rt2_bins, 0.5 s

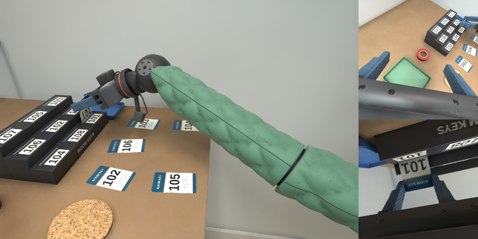R 955 -42 84, 77 51 -39, -55 84 1, 53. L 745 319 211, 71 -34 -62, -46 -89 -4, 110. Camera 410 195 338, 58 -64 -50, -75 -67 -1

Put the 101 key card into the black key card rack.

0 128 128 125 126 129 128 87 128 128 128 128 128 128 0
